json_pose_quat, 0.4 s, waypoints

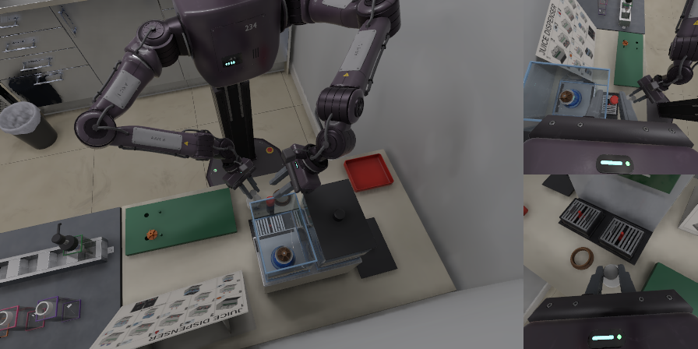R 433 -104 109, 54 27 -80, 44 -90 -1, 26. L 569 -76 388, -10 -60 -79, -99 15 1, 28. Base. Camera 856 -222 1068, -44 16 -88, 39 92 -2
{"right": {"position": [0.433, -0.104, 0.109], "rotation": [0.073, -0.925, -0.211, -0.308], "gripper": 0.026}, "left": {"position": [0.569, -0.076, 0.388], "rotation": [0.246, 0.616, -0.719, 0.207], "gripper": 0.028}, "base": [0.000, 0.000, 0.000]}

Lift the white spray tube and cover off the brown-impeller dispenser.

{"right": {"position": [0.432, -0.103, 0.104], "rotation": [0.072, -0.924, -0.211, -0.309], "gripper": 0.013}, "left": {"position": [0.575, -0.079, 0.386], "rotation": [0.245, 0.616, -0.719, 0.209]}}
